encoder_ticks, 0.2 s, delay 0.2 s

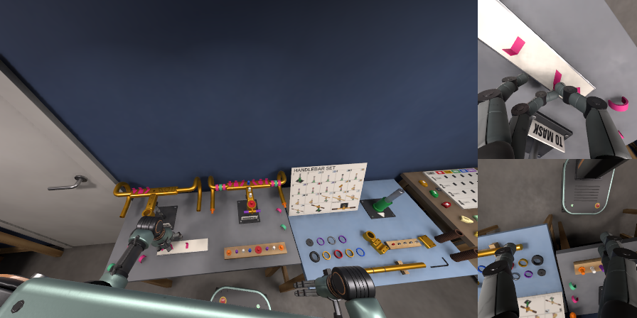R joints -40 14 128 12 -88 -85, 203 -270 944, -2 2 -100, -6 100 2, 126, tips 0 -75 146, 12 74 147, -12 74 147. L joints -14 22 86 22 -74 -42, 316 374 831, -2 0 -100, -76 65 2, 16, tips 0 5 144, 12 -52 147, -12 -4 143. Torso joints 932. Base. Head 6 47. Camera 130 9 1693, 68 7 -73, 11 -99 0
1598,2210,3501,2188,1046,1082,126,0,-75,146,12,74,147,-12,74,147,1892,2294,3031,2300,1202,1567,16,0,5,144,12,-52,147,-12,-4,143,932,0,0,2048,2118,2584

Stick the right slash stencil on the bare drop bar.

1599,2210,3500,2188,1046,1081,126,0,-75,146,12,74,147,-12,74,147,1892,2332,3131,2327,1108,1611,1,0,4,143,12,-53,147,-12,1,141,932,0,0,2048,2118,2584
